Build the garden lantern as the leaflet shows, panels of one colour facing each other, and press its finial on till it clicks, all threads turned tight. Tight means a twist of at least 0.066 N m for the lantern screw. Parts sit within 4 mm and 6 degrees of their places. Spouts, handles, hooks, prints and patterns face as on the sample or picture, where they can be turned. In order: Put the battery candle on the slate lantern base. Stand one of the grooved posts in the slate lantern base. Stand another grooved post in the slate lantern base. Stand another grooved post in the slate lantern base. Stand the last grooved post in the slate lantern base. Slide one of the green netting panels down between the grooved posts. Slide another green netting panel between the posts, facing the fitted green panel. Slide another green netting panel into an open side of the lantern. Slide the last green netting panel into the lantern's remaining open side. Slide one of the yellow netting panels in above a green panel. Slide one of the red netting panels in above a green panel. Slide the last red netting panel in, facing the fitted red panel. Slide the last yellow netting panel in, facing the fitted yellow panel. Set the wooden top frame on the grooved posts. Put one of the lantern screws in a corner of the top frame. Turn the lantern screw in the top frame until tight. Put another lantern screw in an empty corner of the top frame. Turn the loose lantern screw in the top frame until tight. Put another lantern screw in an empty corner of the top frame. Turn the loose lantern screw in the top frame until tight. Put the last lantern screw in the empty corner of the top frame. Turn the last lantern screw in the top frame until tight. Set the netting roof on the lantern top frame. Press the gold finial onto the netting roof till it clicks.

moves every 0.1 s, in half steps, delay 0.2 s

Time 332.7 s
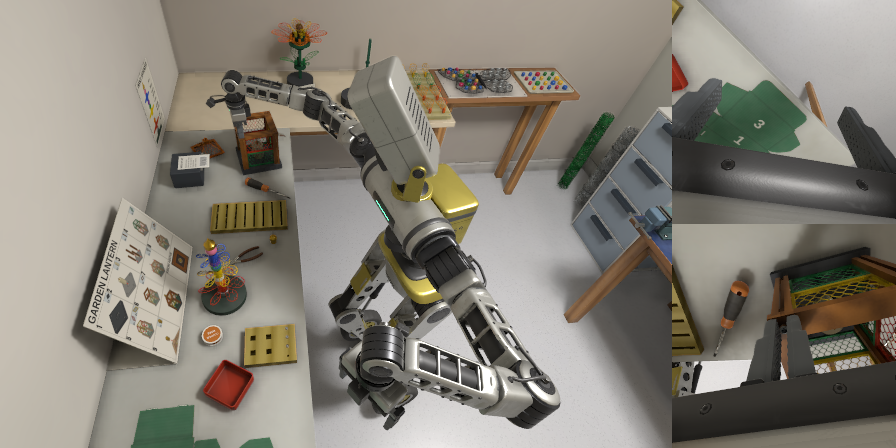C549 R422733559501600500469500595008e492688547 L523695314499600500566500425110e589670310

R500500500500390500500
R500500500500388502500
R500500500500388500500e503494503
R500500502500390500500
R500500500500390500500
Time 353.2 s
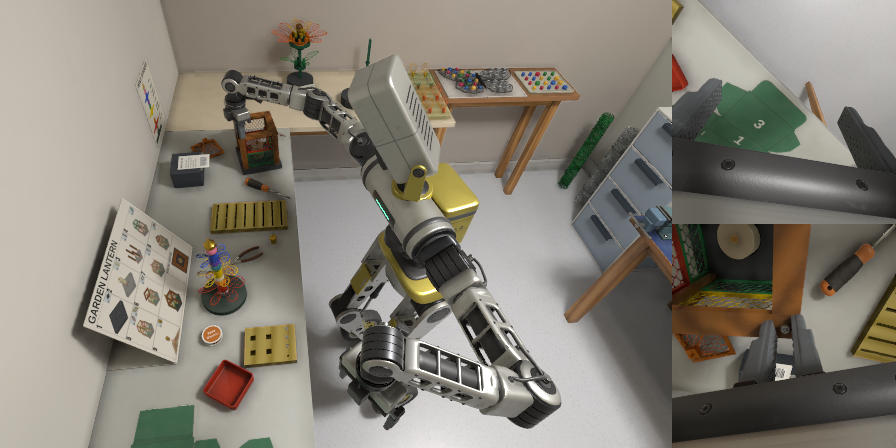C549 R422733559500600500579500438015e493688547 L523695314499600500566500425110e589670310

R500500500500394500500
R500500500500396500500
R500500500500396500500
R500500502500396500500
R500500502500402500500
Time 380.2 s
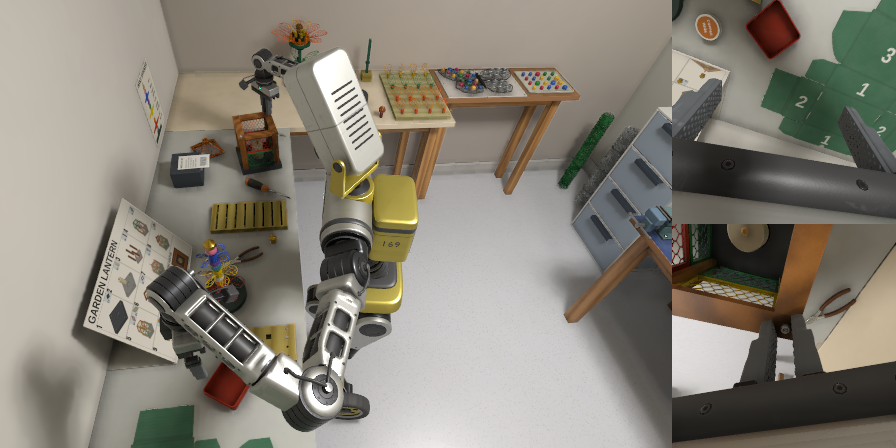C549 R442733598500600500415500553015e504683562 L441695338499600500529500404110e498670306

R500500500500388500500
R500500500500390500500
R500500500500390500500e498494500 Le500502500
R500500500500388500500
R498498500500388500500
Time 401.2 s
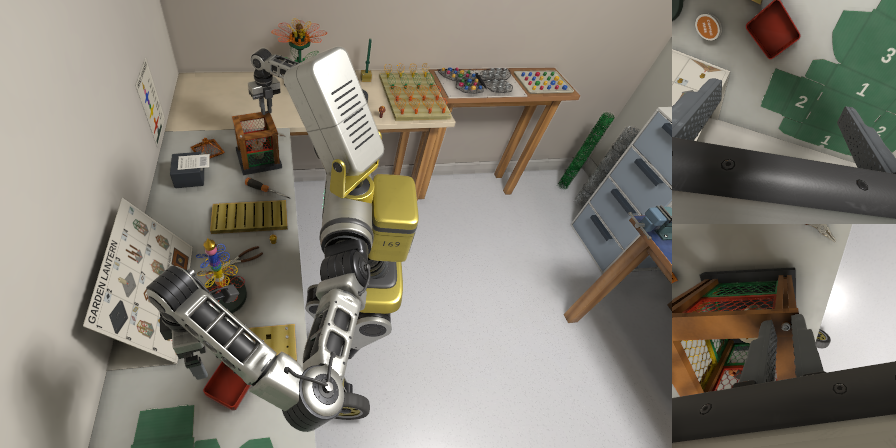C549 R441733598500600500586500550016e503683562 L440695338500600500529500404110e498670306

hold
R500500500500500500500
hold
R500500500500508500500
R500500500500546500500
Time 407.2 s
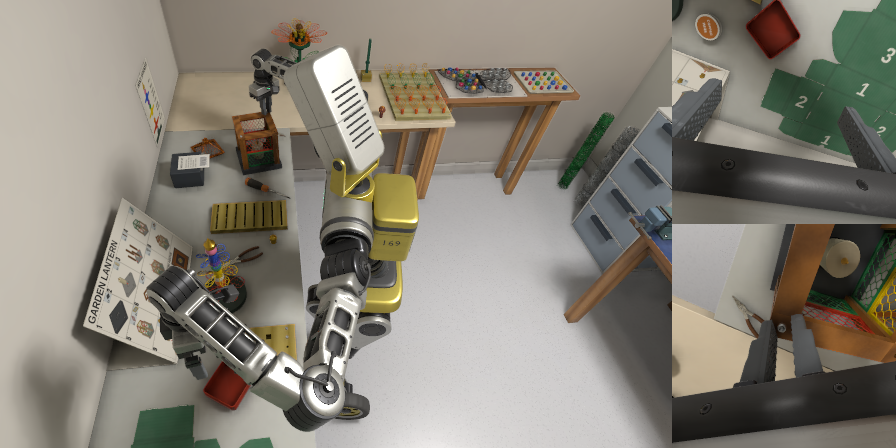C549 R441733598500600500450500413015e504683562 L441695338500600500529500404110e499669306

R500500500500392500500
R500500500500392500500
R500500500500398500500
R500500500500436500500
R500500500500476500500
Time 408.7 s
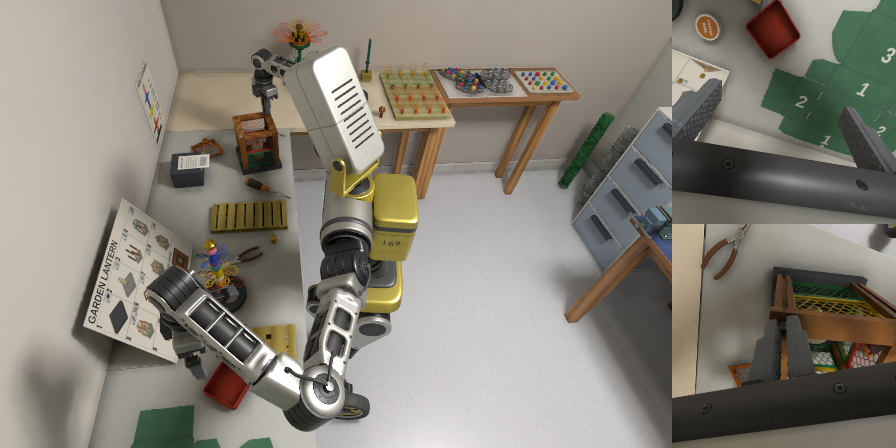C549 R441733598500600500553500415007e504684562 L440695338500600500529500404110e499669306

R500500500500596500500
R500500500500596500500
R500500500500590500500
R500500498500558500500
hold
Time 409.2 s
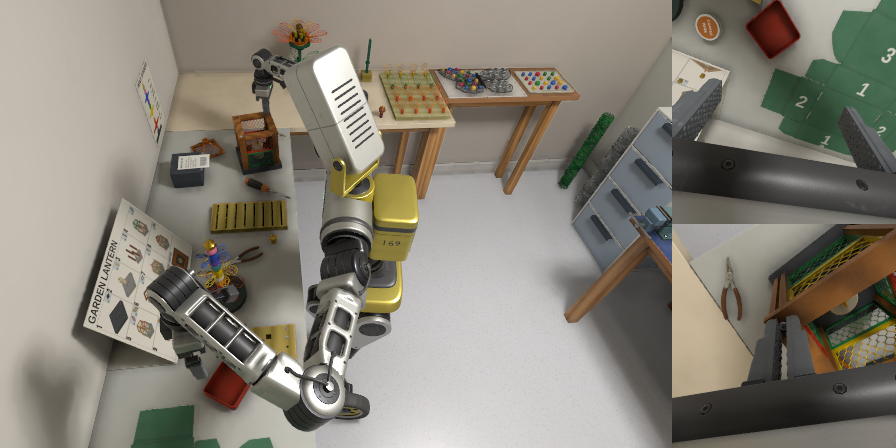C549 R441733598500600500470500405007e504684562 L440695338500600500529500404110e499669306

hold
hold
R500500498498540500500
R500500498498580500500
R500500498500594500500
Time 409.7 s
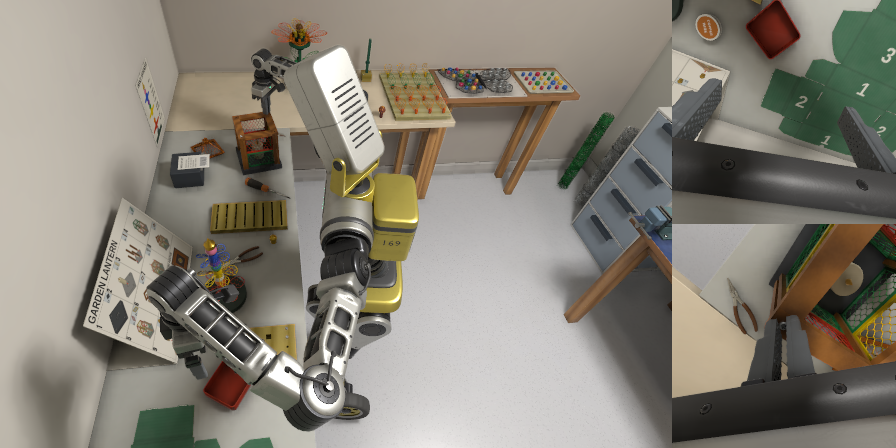C549 R441733598500600500450500413007e504684562 L441695338500600500529500404110e499669306

R500500498500596498500
R500500498498596500500
R498500498498590500500
R497500497500556500500
R497500497500520500500
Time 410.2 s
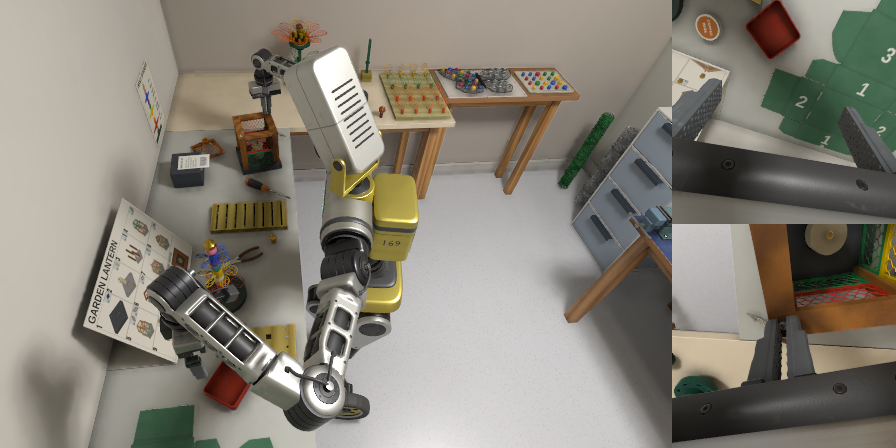C549 R442733599500600500403500475007e504684562 L440695338500600500529500404110e499669306

hold
hold
R497500497498540500500e502494502
R497502497498580500500
R497502497500594500500
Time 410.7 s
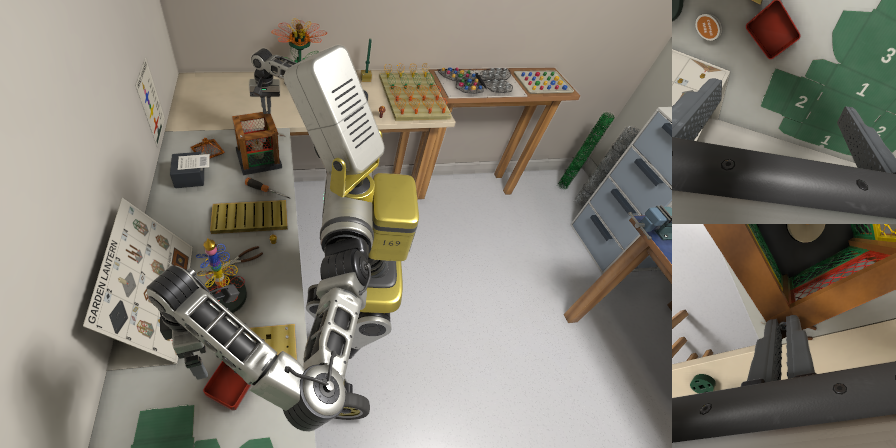C549 R442733598500600500400500503007e504684562 L441695338500600500529500404110e499669306

R497502497500596500500
R497502497498596500500
R497502497498590500500
R497502497500556500500
R497502497500520500500
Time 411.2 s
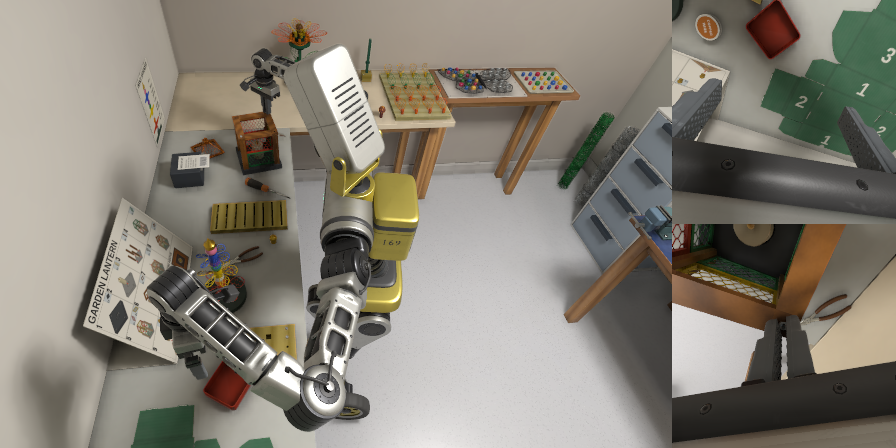C549 R442733598500600500432500573007e504684562 L441695338500600500529500404110e499669306

hold
hold
R500500500500500500500
hold
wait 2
R500500500500500500509
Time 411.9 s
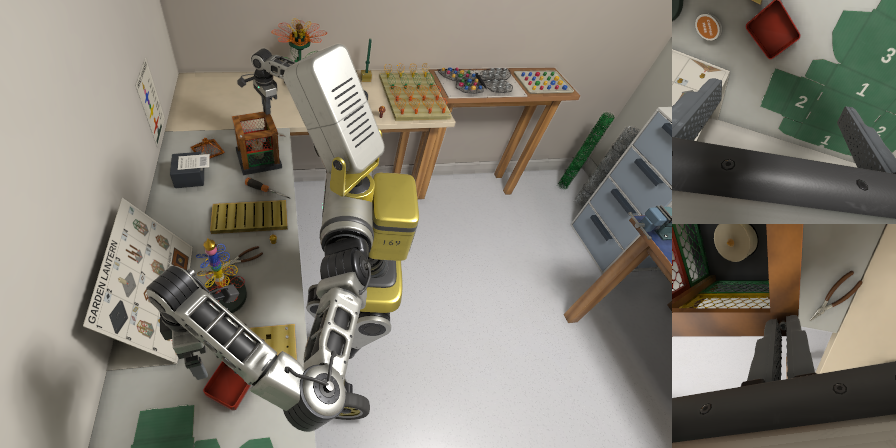C549 R442733598500600501446500584007e504684562 L441695338500600500529500404110e499669306

hold
hold
R500500500
R500500500500496500500
R498500498498462500500
R497502497498420500500
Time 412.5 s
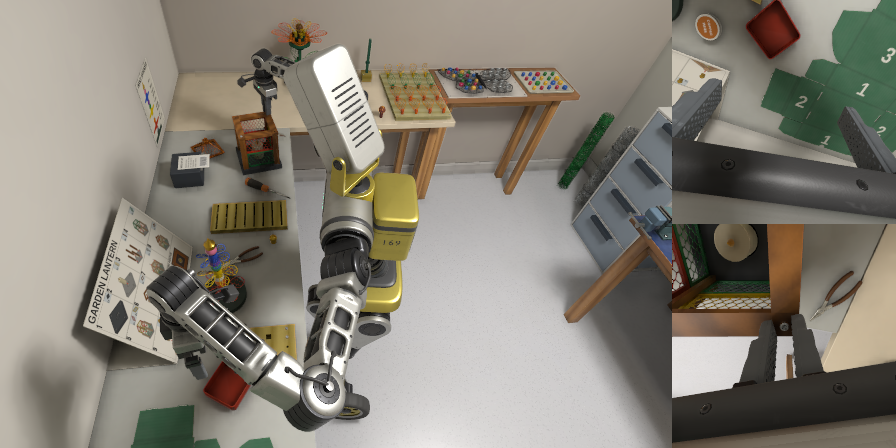C549 R442733598500600501446500584016e504684562 L440695338500600500529500404110e499669306

R498502498500398500500
R500500500500392500500
R500500500500390500500
R500500500500392500500
R500500500500392500500
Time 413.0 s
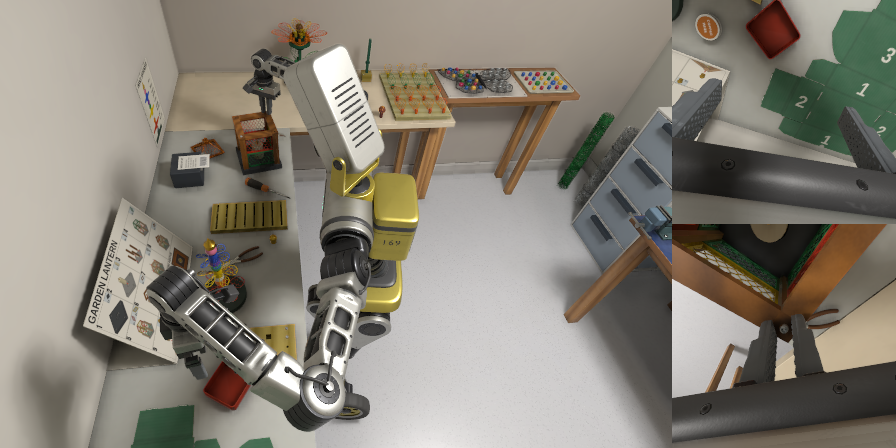C549 R441733598500600500401500510016e504684562 L441695338500600500529500404110e499669306

R500500500500392500500
R500500500500392500500
R500500500500390500500
R500500500500390500500e502494502
R500500500500392500500
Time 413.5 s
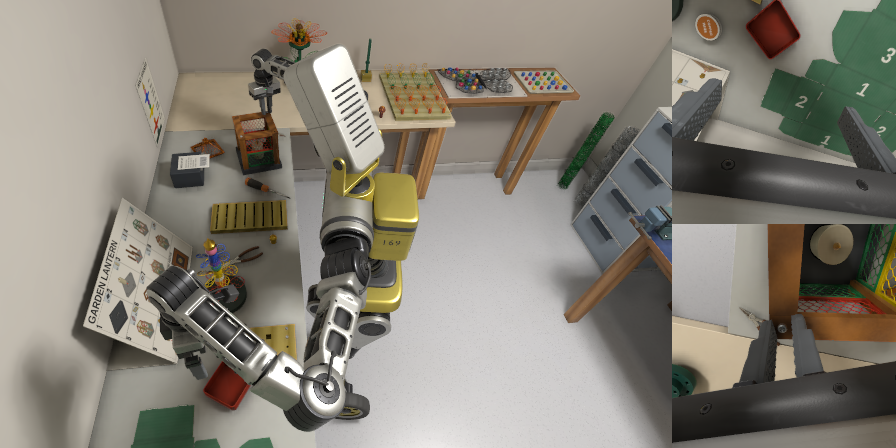C549 R441733598500600500431500428016e504685562 L440695338500600500529500404110e499669306

R500498500500392500500
R500500500500392500500
R500500500500392500500
R500500500500394500500
R500500500500428500500
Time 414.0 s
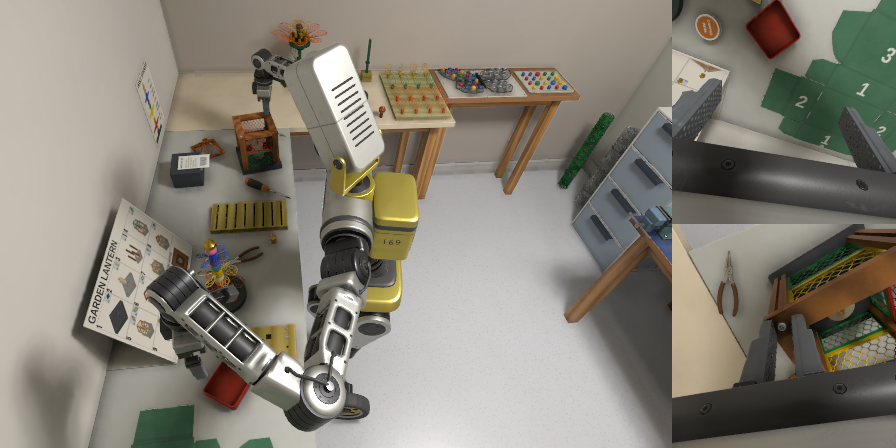C549 R441733598500600500525500403016e504684562 L440695338500600500529500404110e499669306

R500500500500470500500
hold
hold
R500500500500500500491
hold
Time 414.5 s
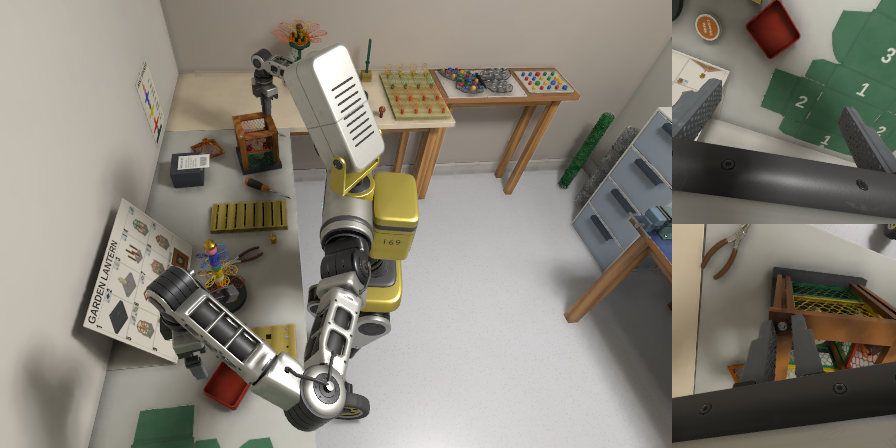C549 R441733598500600500563500422016e504684562 L441695338500600500529500404110e499669306

hold
hold
R500500500500504500500
R500500500500534500500
R500500500500570500500
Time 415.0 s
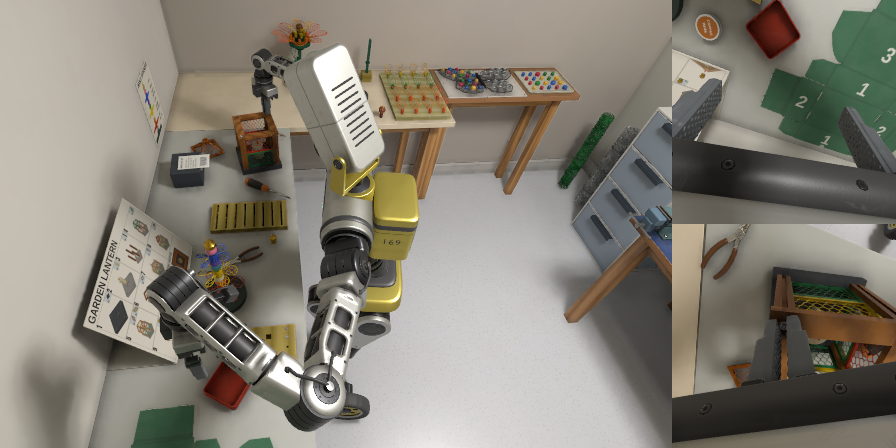C549 R441733598500600500562500422007e504684562 L440695338500600500529500404110e499669306

R500500500500590500500
R500500500500596500500
R500500500500598500500
R500500500500594500500e500494500 Le500502500
R500500498500564500500
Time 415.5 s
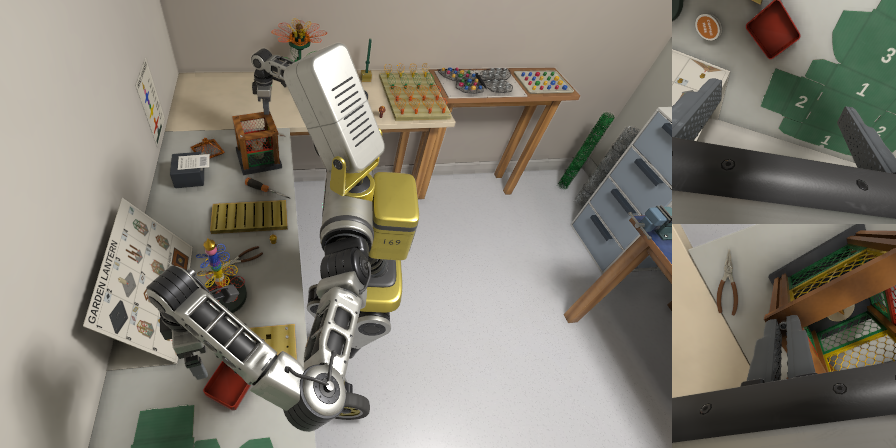C549 R441733598500600500488500401007e504685562 L440695338500600500529500404110e499669306

R500500498500526500500
hold
hold
R500500498498540500500
R500500498498580500500
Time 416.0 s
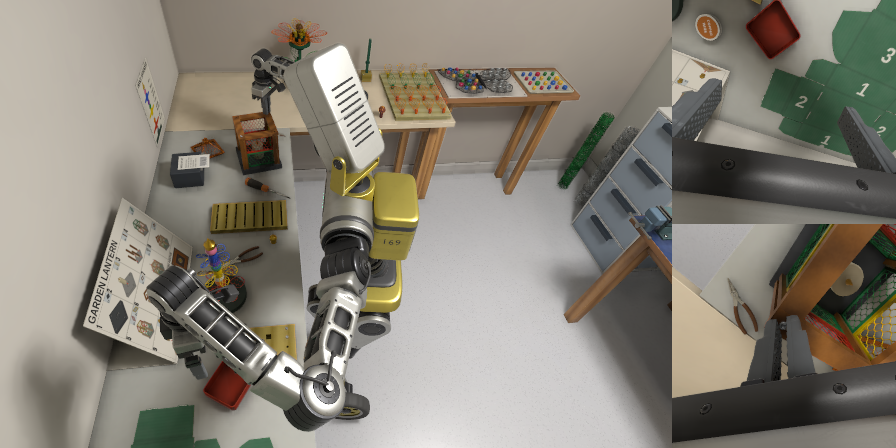C549 R441733598500600501460501408007e504684562 L441695338500600500529500404110e499669306

R500500498500594500500
R500500498500596500500
R499500496498596500500
R499500496498590500500
R497500497498556500500
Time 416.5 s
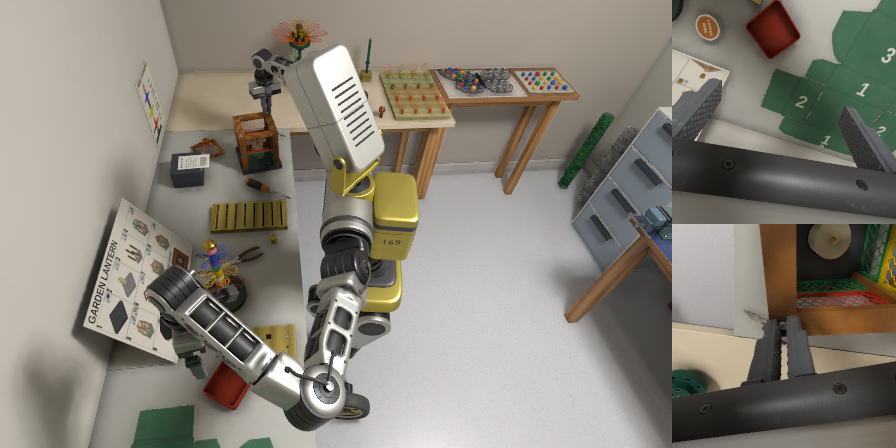C549 R442733598500600500406500467007e504684562 L441695338500600500529500404110e499669306

R497500497500520500500
hold
hold
R497502497498538500500
R497502497498580500500
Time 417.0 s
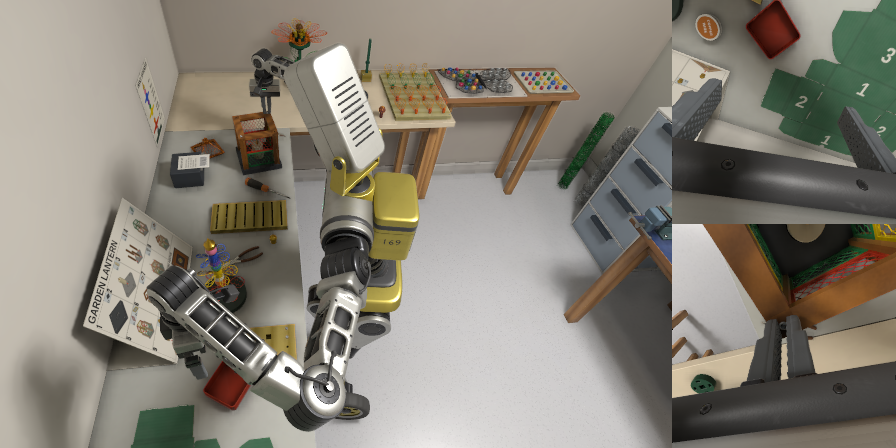C549 R442733598500600501400500492007e504684562 L441695338500600500529500404110e499669306

R497502497498596500500
R497502497498596500500e500496502
R497502497500596500500
R498502498500590500500
R498502498500556500500
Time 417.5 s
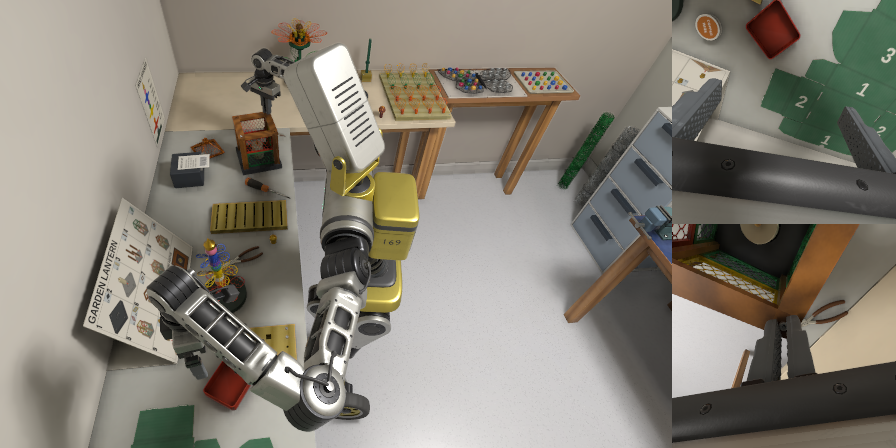C549 R442733598500600500427500568007e504684562 L441695338499600500529500404110e499669306

R498502498498520500500
hold
hold
R497500497500498500508
hold
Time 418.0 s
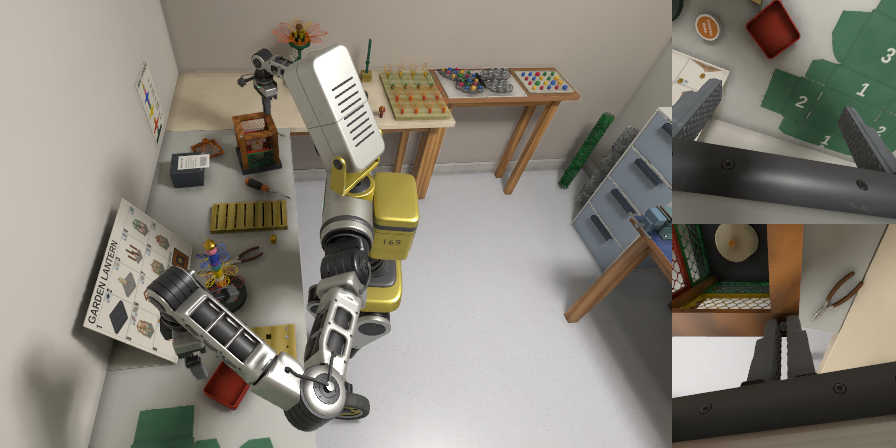C549 R442733598500600500446500584007e504684562 L441695338500600500529500404110e499669306

hold
hold
R500500502500492500500
R500500502500456500500
R500500500500416500500
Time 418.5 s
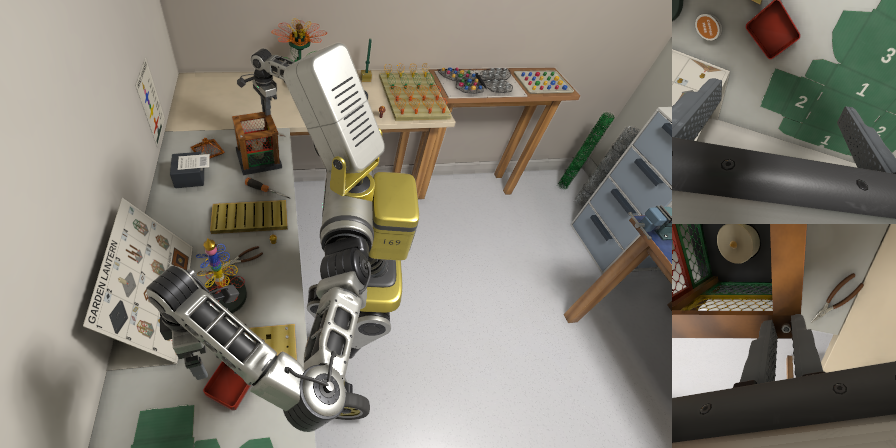C549 R441733598500600500444500583015e503684562 L441695338500600500529500404110e499669306

R500500500500396500500
R500500500500392502500
R500500500500390500500
R500500500500390500500
R500500500500392500500
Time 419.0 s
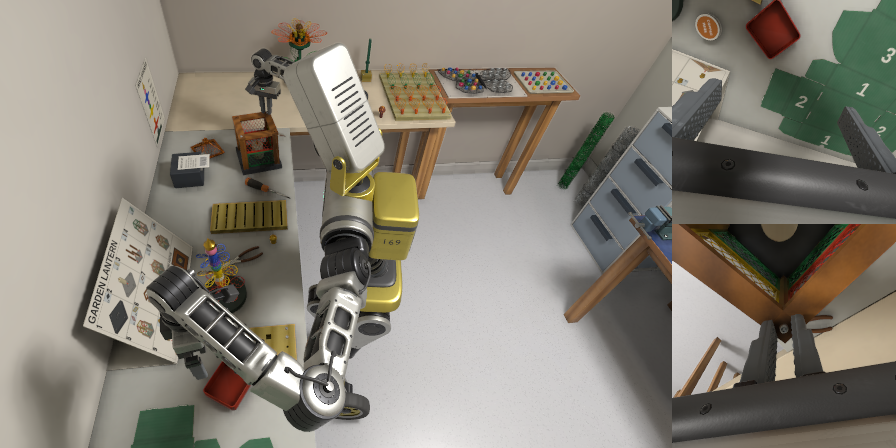C549 R441733598500600500400500496015e504685562 L441695338500600500529500404110e499669306

R500500500500392500500e502492502 Le500502500
R500500500500392500500
R500500500500392500500
R502500500500392500500
R500500500500390500500
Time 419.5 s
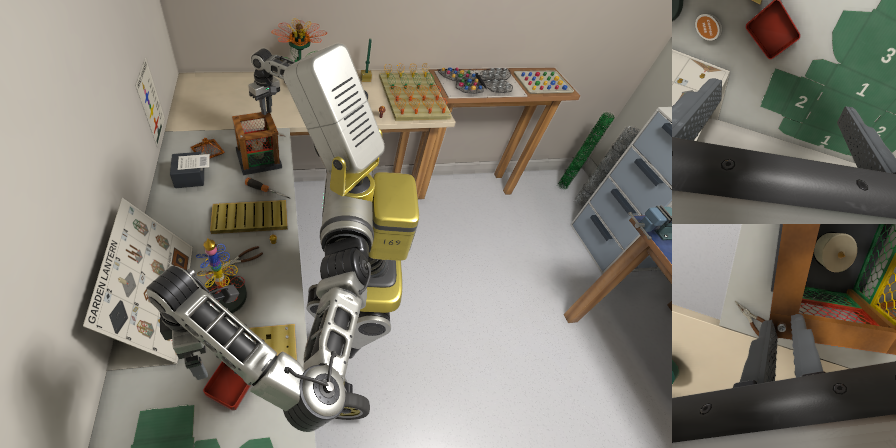C549 R441733598500600500441500419015e504684562 L441695338500600500529500404110e499669306

R500500500500390500500
R500500500500392500500
R500500500500392500500
R500500500500398500500
R500500500500436500500
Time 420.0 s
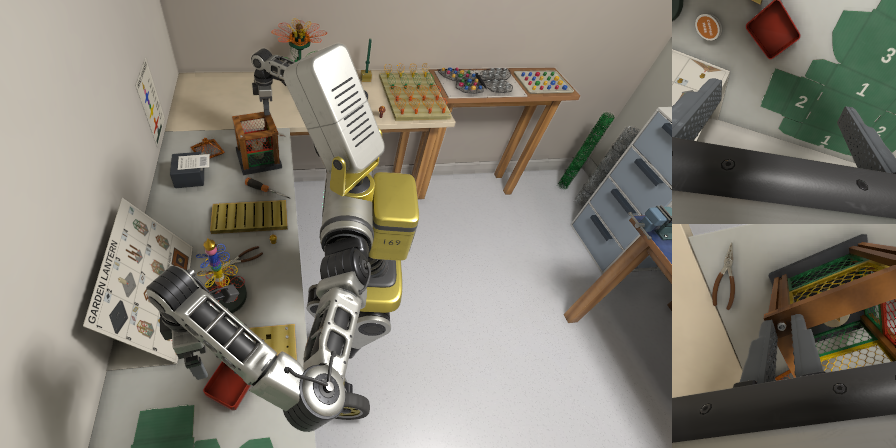C549 R441733598500600500538500408015e504684562 L440695338500600500529500404110e499669306

hold
hold
R500500500500500500500
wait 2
R500500500500500500492
hold
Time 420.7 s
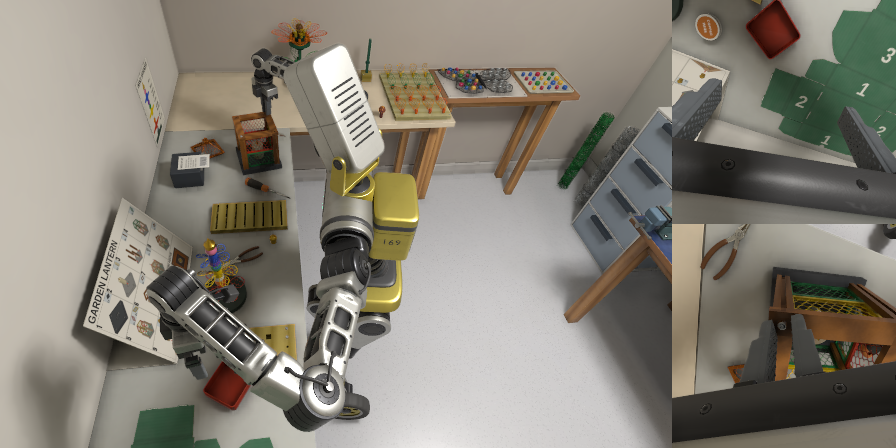C549 R441733598500600500563500422015e504684562 L440695338500600500529500404110e499669306

hold
hold
R500500500500508500500
R500500500500540500497
R500500500500576500500
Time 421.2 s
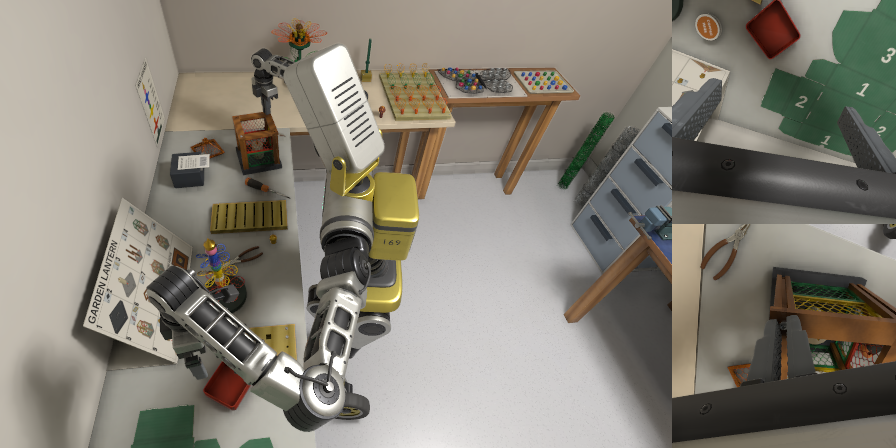C549 R441733598500600500561500421007e504684562 L440695338500600500529500404110e499669306

R500500500500592500500
R500500500500596500500e502494500 Le500502500
R500500498500596500500
R500500498500590500500
R500500498500558500500
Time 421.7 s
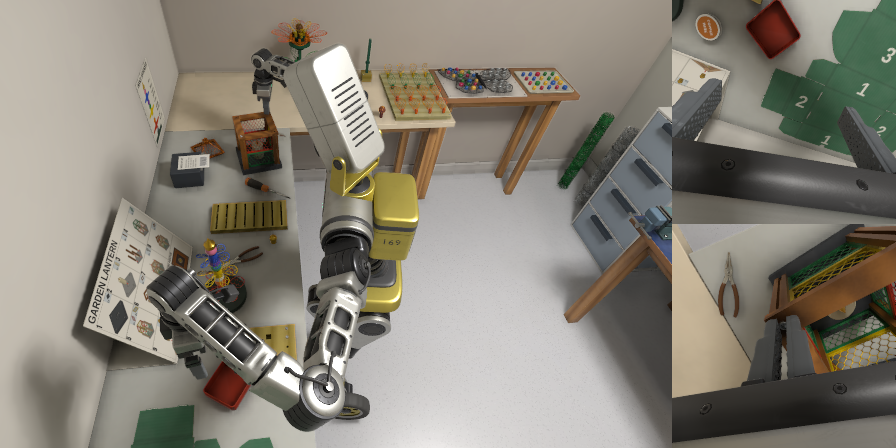C549 R441733598500600500485500401007e504684562 L440695338500600500529500404110e499669306

hold
hold
hold
R500500498498540498500
R500500498498580500500
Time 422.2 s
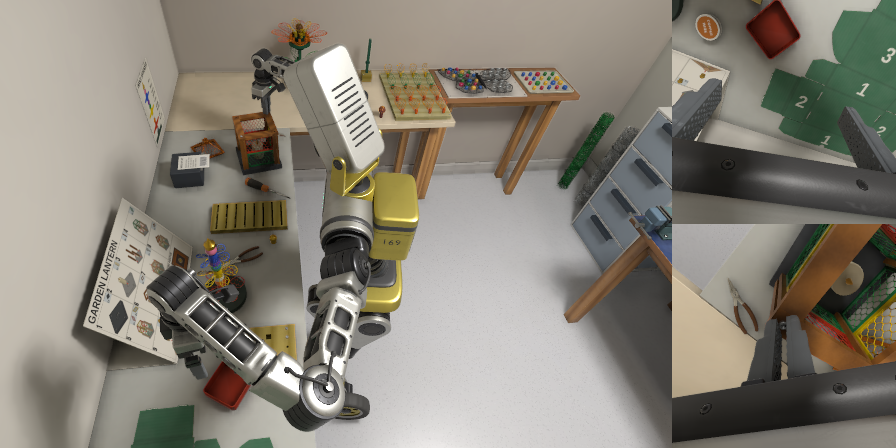C549 R441733598500600501457500410007e504684562 L441695338500600500529500404110e499669306

R499500496500594500500
R499500496500596500500
R499502496498596500500
R499502496498590500500
R499502496498556500500
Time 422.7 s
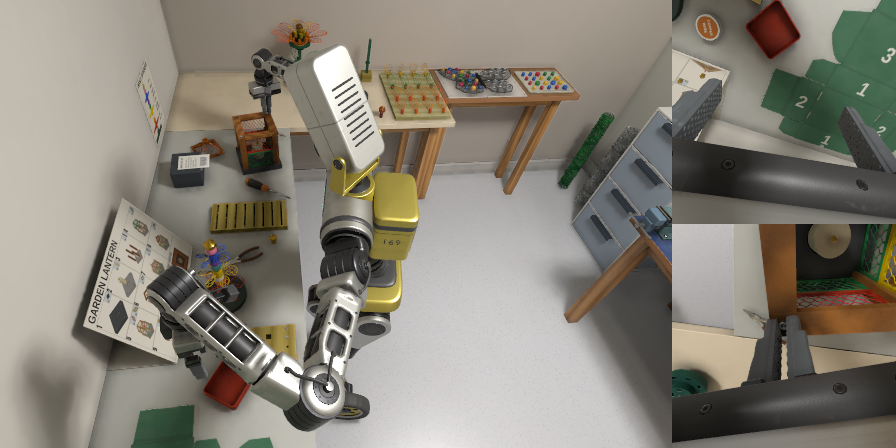C549 R442733599500600501403500475007e504684562 L441695338500600500529500404110e499669306

R499502496498520500500
hold
hold
R497502497500540498500
R497502497498580498500
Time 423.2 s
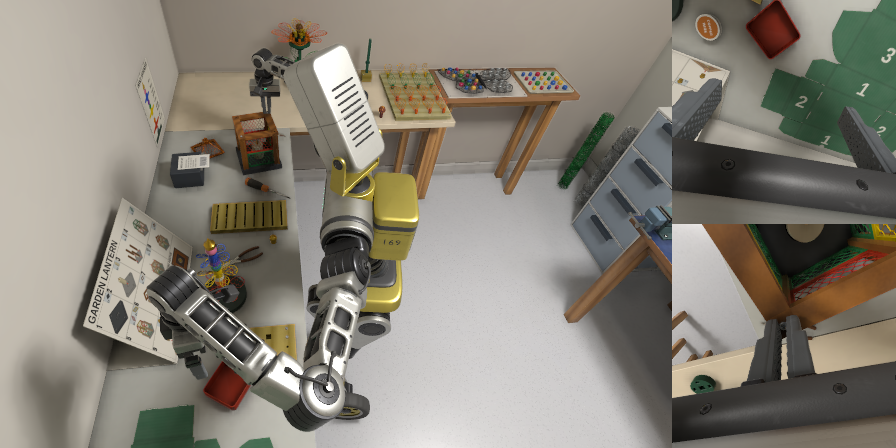C549 R442733599499600500400500492007e504684562 L441695338500600500529500404110e499669306

R497502497498594500500e502496502
R499502496500596500500
R497502497500596500500
R497502497498590500500
R497502497498556502500
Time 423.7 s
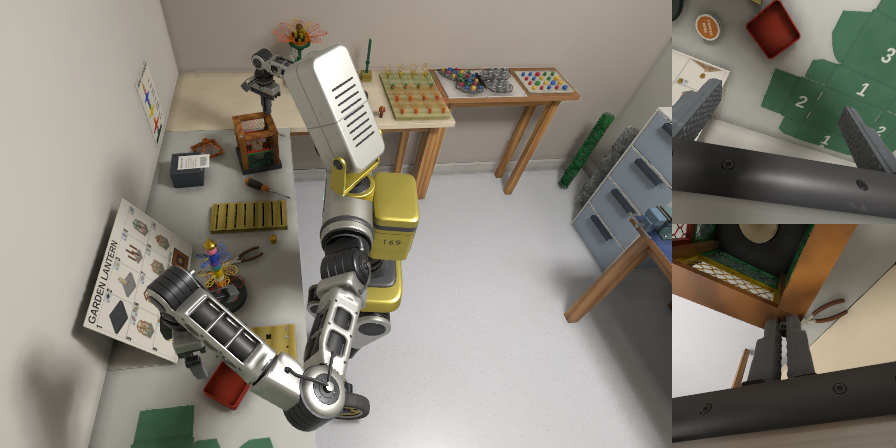C549 R442733598500600501427500568007e504684562 L441695338500600500529500404110e499669306

R497502497500520500500
R498502498500504500500
hold
R500502498498498500509
hold
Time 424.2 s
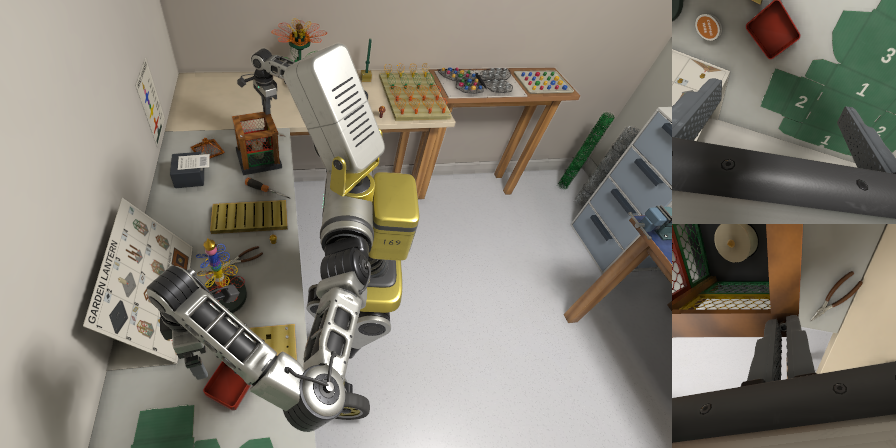C549 R442733598500600501447499585007e504684562 L441695338500600500529500404110e499669306

R498500498
hold
R500500500500494500500
R500500500500460500500
R500500500500422500500
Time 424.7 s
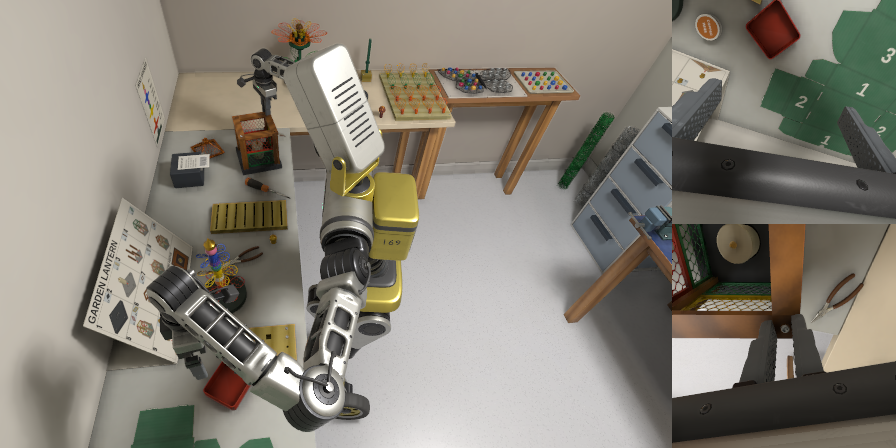C549 R441733598500600500441500581016e503684562 L441695338500600500529500404110e499669306

R500500500500404500500
R500500500500402500500
R500500500500402500500
R500500500500402502500
R500500500500400500500e504494501
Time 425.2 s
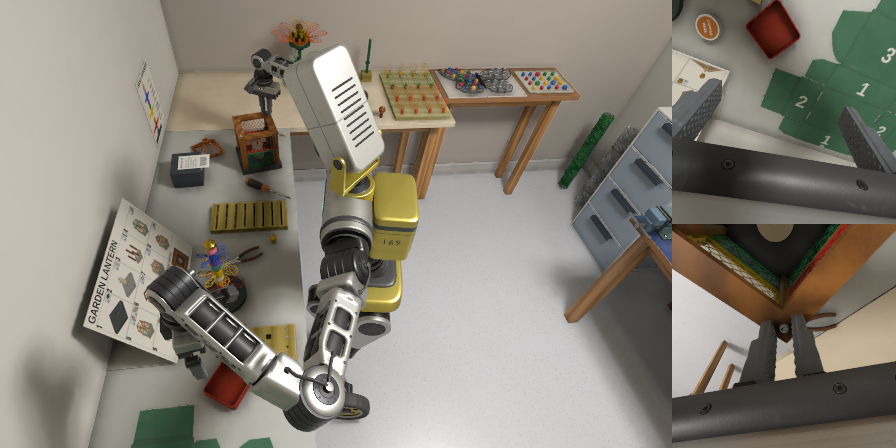C549 R441733598500600500401500515016e503685562 L440695338500600500529500404110e499669306

R502500500500400500500
R500500500500402500500
R500500500500402500500
R500500500500402500500
R500500500500402500500
